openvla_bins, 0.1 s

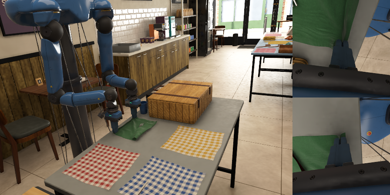R -186 196 1345, 7 94 34, -86 -12 49, 2. L -79 126 1514, 8 94 34, -86 -10 49, 2. Base. Camera 1451, -7 -94 -34

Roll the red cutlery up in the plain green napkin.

128 127 128 128 128 128 0 128 127 128 128 128 128 0 128 128 128
